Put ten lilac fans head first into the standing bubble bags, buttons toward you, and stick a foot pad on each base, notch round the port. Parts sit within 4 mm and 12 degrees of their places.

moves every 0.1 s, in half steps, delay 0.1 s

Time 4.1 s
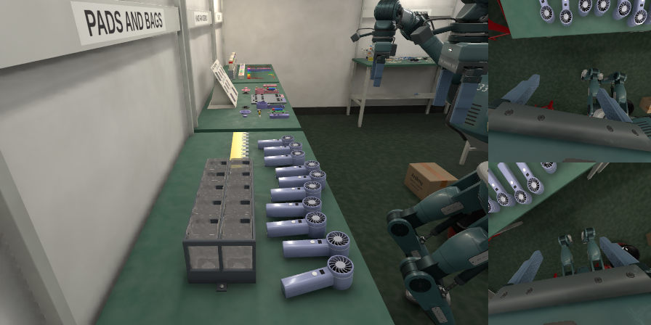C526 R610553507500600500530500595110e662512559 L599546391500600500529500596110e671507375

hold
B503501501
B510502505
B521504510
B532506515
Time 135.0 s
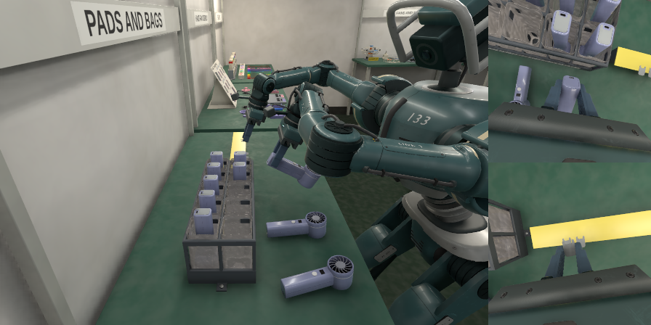C526 R498603505468595498491499600022e577551548 L518595444453588501502500600029e539550367

R500458447500492498500 L475420454500500537500
R500458445500490498500 L475420454500498537500
R500458445500490498500 L478422456500498535500
R498460445500490498500 L476426458500500535500e517458459
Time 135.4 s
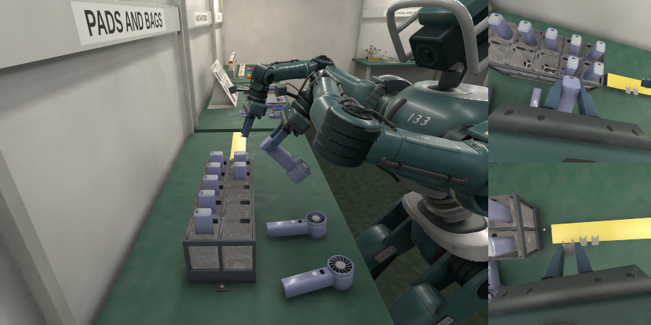C526 R498595495469595496485500599022e572547545 L513580435433574501502500600029e540543360

R497464443500490498500 L473434461500500537500
R498468439502490498500 L469444462500500537500
R500474436502488498500 L466462467500500535500
R500480436500486498500e470470466 L463476474500500535500
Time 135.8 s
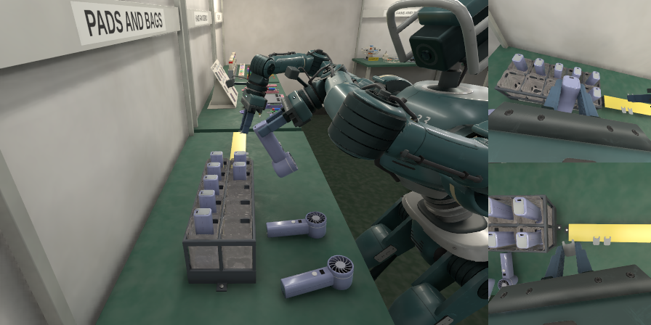C526 R497587482471595494478500597022e565541539 L507566427416554502502501600029e544536351

R499490434500486498500 L460488478500500537500
R499496433500486498500 L459494481500500537500
R500502436500486498500 L459500481500500535500
R500502447500488498500 L463498484500500535500e500508492
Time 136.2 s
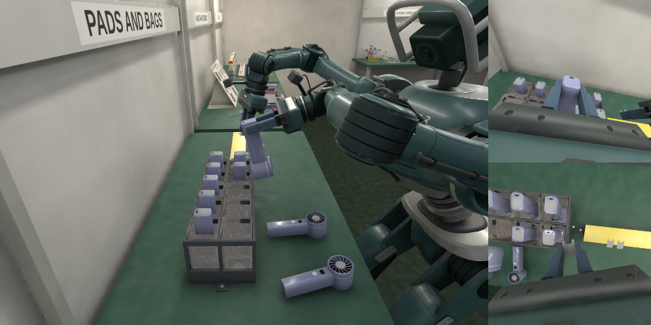C526 R497584468473596491468500595022e558535531 L499562421404529502502501600029e544536346

R501502461500492498500 L473498488500500527500e501502496
R500500475500494498500 L479498490500500518500
R499500488 L488498494500500510500
hold
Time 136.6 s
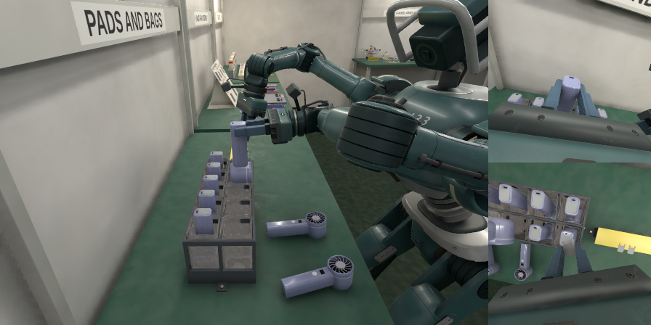C526 R497584459475596489461500592022e554534526 L492562419400509502502501600029e544538344

hold
hold
L502518500
L502538500
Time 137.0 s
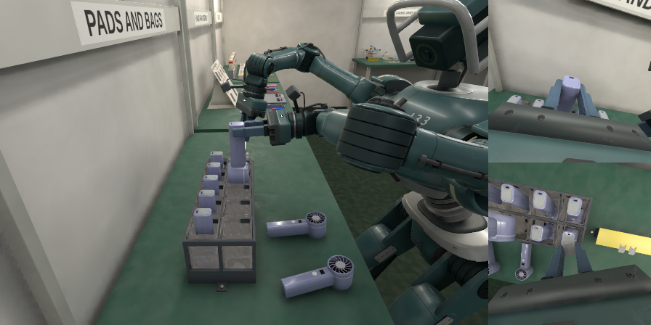C526 R496584459475596489461500592022e553534525 L492562418400508502502501600029e544538344

L502562500
L500572502e486538518
L500582502e486538520
R500500498 L500582500e487542515
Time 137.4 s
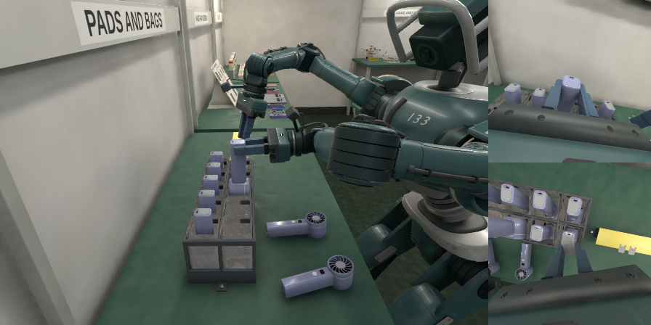C526 R496584459476596489461500592022e553534526 L492576419400508502502501600029e541545346

R497502480500506500500 L502584500e488550517
R496502458502512500500 L500578500e490546519
R494502431502520500500 L500562498
R490502412500526500500e461472421 L500542498
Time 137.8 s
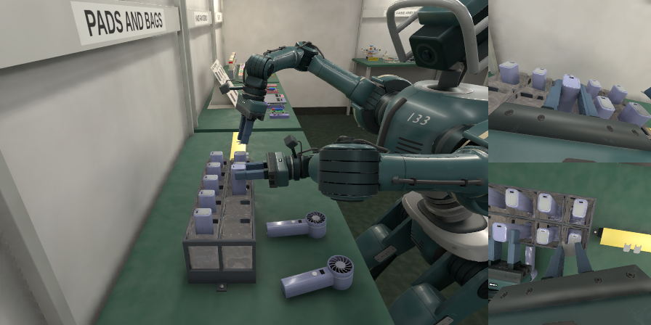C526 R496585453475597492467500594022e551533522 L492593419400508502503501600029e539554350

R490502402500528500500e462472408 L500528498
R490502402500528502500e465478403 L500522500
R490502404498528502500e471486402 L502514502
R492502410498528500500e478490406
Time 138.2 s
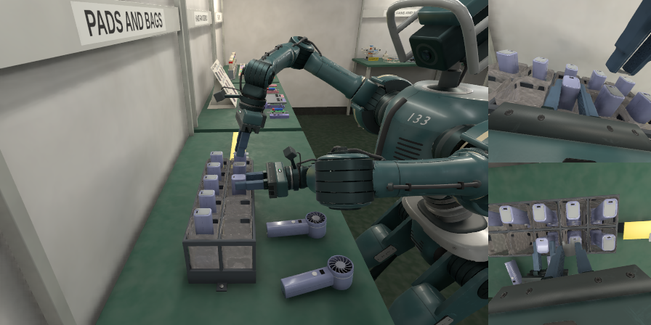C526 R493585432474596497487499599022e543527503 L492599418400508503503501600029e538559351

R494502430500522500500
R495500452500514500500
R497500476
hold
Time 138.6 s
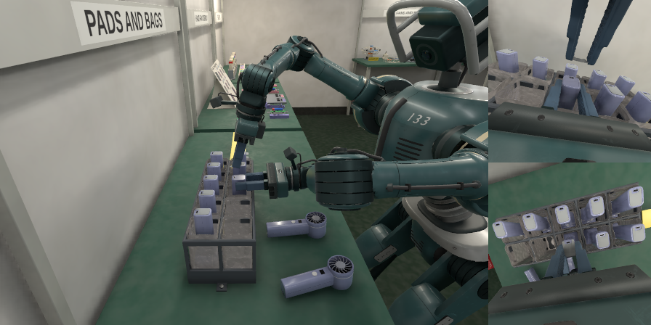C526 R492585419474597501501500600022e539526486 L493599418400508503503501600029e538559351

R500500500
hold
R500502500
R504516501 L498498500
R506530501
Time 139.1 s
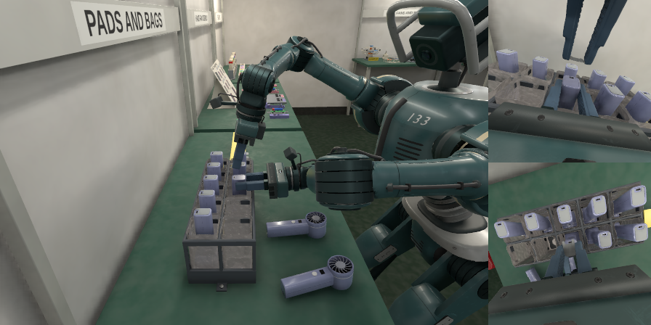C526 R492586418474596500501500600022e539526485 L493599418400508503503501600029e538559351

R508532500 L498500498
R506528501 L498500498
R504522501
R502516500500502500510 L500502500
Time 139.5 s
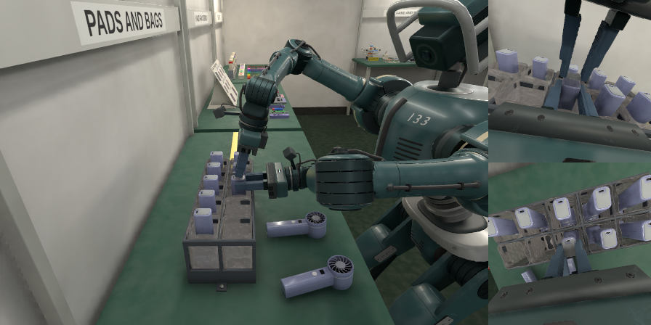C526 R494592418474596501501500600022e538529486 L492599418400508503503501600029e538559351

R500508500500500500505
R500504500500500500500
hold
R500500500
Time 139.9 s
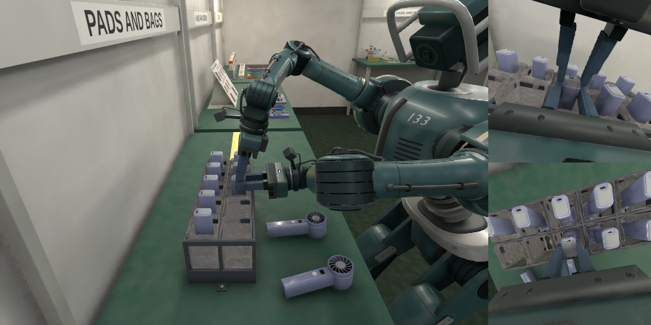C526 R494594418474596500502500600027e537529486 L492599418400508503503501600029e538559351

R500496500
R500492500
hold
L500502500
R498500500
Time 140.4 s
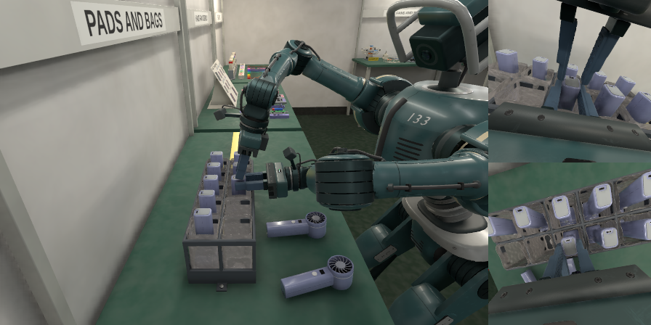C526 R494593418474596501502500600027e538529486 L492599418400508503503501600029e538559351

hold
R498500500500500500486
R494500499
R488502501
R490506500
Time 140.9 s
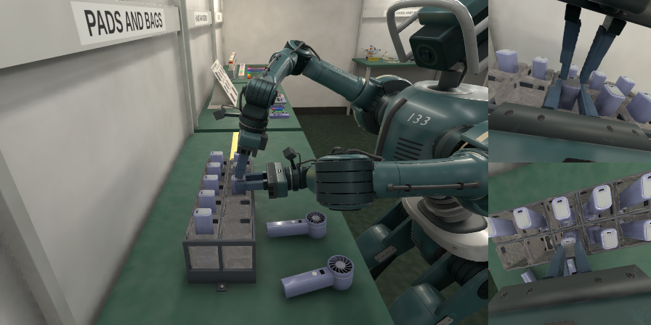C526 R493593418474596501502500600015e537529486 L492599418400508503503501600029e538559351

R494510499
R498514500e500500498
R498516500
hold
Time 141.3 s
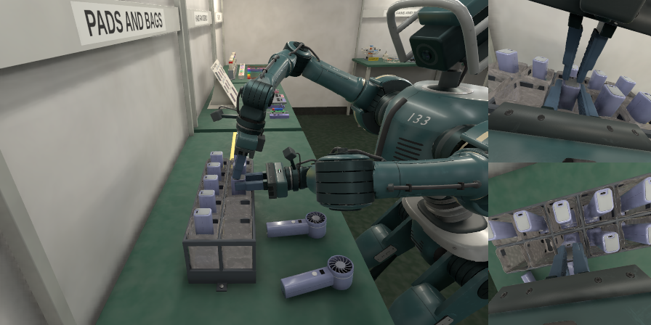C526 R492593418473596500502500600013e537530485 L492599418400508503503501600029e538559351

hold
R498494500
R498474500
R498458500
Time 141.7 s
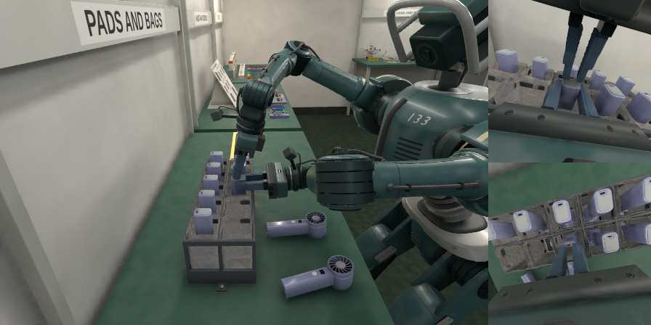C526 R492592418474597501502500600013e537529485 L492599418400508503503501600029e538559351

R500458500 L500502500500500500510
R500474500
hold
hold
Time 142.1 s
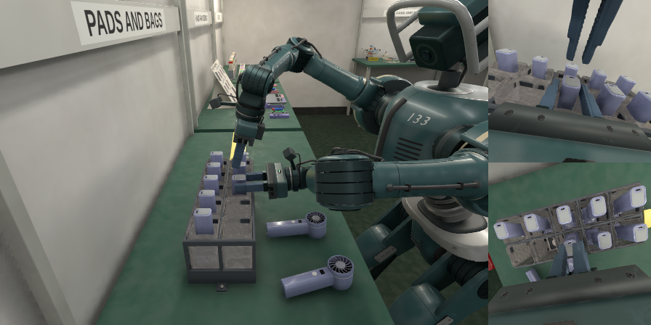C526 R492585418474596501502500600013e538527485 L492600418400508503503501600039e538559351

hold
L500500500500500500492
hold
hold
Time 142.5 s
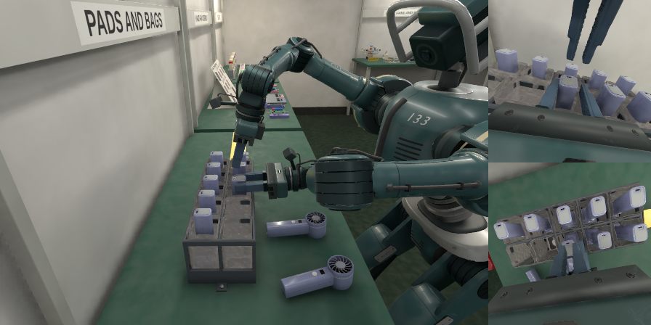C526 R492585418474596501502500600013e539527485 L492600418400508503503501600035e538559351

hold
hold
L500500500500500500511
hold
hold
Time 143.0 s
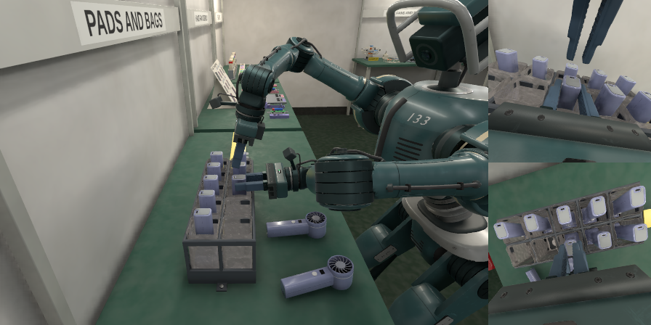C526 R492585418474596501502500600013e539527485 L492600418400508503503501600034e538559351

hold
hold
hold
R500500518500500500515 L522496499
R501500539e511492539 L543492500500500498510
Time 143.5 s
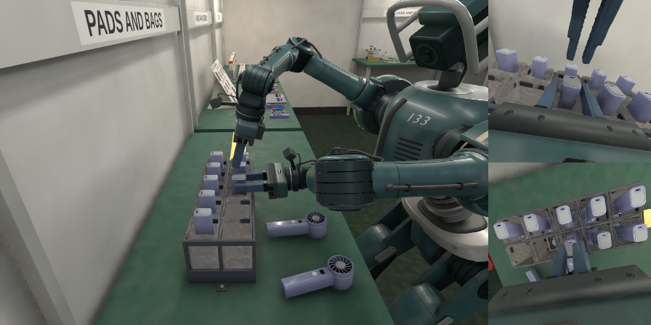C526 R492586419474596501502500600013e538527485 L493599418400508503503501600042e538559351

R502498563498500502500 L551494500500498492500
R504498579 L547500497501498485500e500494500
R504500589501500504500 L532512495500498475500
R505500591 L517518492501498467500
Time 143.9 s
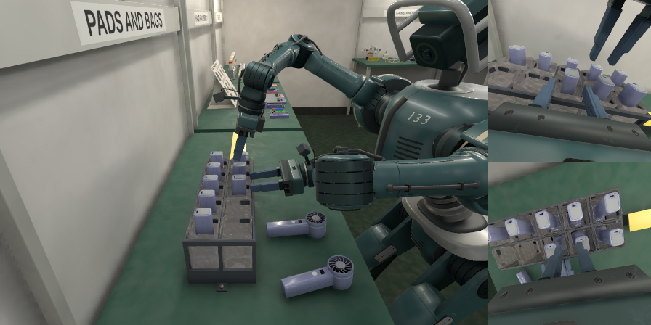C526 R492585433472596500502501600028e541526497 L503599418401516502502501600052e538559351

R505502591500500502500 L510524491499500461500
R503500592500500502500 L509524494501500461500
R503500592501500504500e543512572 L511522493501498461500e507494476
R505500593e547514569 L513522493501498461500e506492480
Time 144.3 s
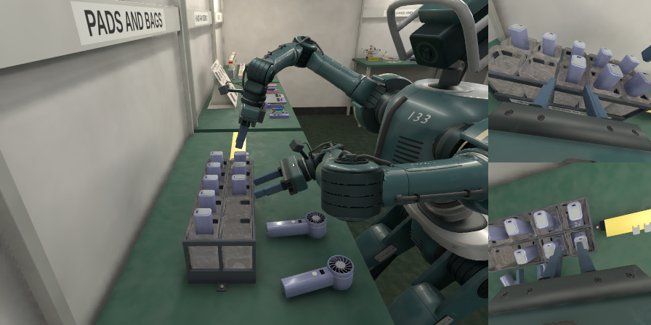C526 R493585453470595500502500600028e548528514 L505604416410543501501500600052e539559346

R505500593500500502500e546520567 L513520493501500461500
R503504594500500502500 L511520493501500461500
R504514589500500502500 L513520493500498463500
R504524587500500502500 L515520493500498463500
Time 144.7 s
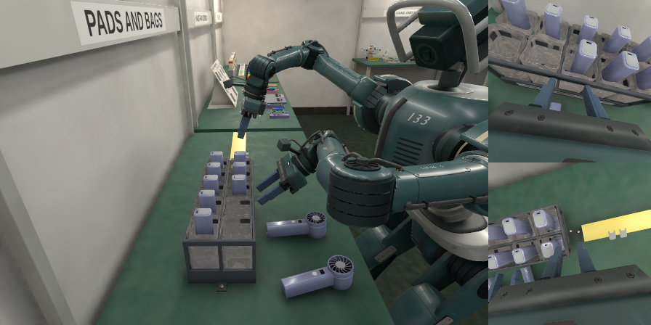C526 R495586473468595500501500600028e558532529 L508608415426567500500500600052e541558341

R503534583 L515520493501498461500
R504544579500500502500e543536543 L515518493501498461500
R505552575 L515518493501498461500
R504556571 L515516494502500463500
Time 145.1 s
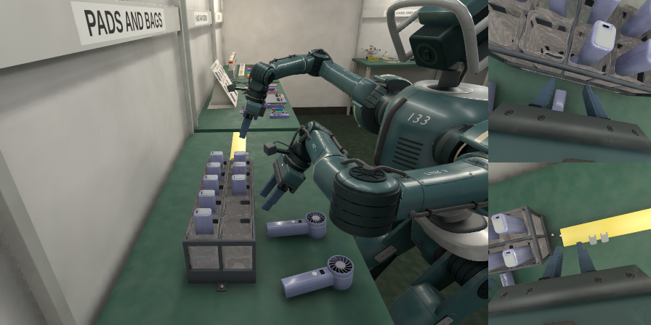C526 R496596493466594500501500600028e570543543 L511613413450587499498500600052e541560338

R504562569 L515518494501500461500
R504562569 L517518492499498461500
R503560567500500502500 L517516492500498463500e499508504
R504554561 L515514494500498465500e499506504
